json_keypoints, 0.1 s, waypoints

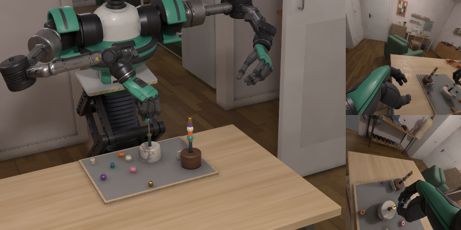R 538 -77 150, -1 -1 -100, 76 65 -1, 12, tips 16 31 124, 24 57 126, 6 60 126, -10 41 59, -22 41 54. L 505 281 201, 6 -76 -64, -100 -9 1, 31, tips 15 -24 125, 24 -70 125, 6 -70 125, -10 -40 66, -21 -39 60. Base. Camera 2057 -626 884, -84 35 -41, 40 91 -4
{"right": {"points": [538.2, -75.8, 270.0, 525.3, -87.1, 150.2, 549.8, -66.3, 149.9], "thumb": [15.7, 31.4, 124.3], "index": [23.9, 57.3, 125.6], "middle": [6.1, 59.7, 125.5], "ring": [-10.3, 41.1, 58.9], "little": [-21.5, 40.7, 53.5]}, "left": {"points": [497.9, 372.2, 278.2, 479.8, 278.4, 201.2, 530.9, 283.0, 200.7], "thumb": [15.3, -23.5, 124.9], "index": [23.9, -69.6, 125.2], "middle": [6.1, -69.9, 125.1], "ring": [-10.1, -40.0, 65.9], "little": [-21.5, -38.9, 59.5]}, "base": [0.0, 0.0, 0.000]}

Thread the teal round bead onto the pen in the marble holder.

{"right": {"points": [537.3, -76.5, 238.0, 529.8, -83.0, 118.0, 545.1, -70.1, 118.0], "thumb": [16.9, 38.1, 122.5], "index": [23.0, 53.3, 124.3], "middle": [6.0, 56.8, 124.5], "ring": [-10.1, 41.1, 58.9], "little": [-20.9, 40.1, 54.2]}, "left": {"points": [498.0, 372.7, 278.6, 480.4, 278.7, 201.8, 530.4, 283.2, 201.3], "index": [23.9, -68.9, 125.2], "middle": [6.1, -69.0, 124.9], "ring": [-10.2, -40.1, 65.9], "little": [-20.6, -38.9, 60.0]}, "base": [-0.3, -0.3, 0.001]}
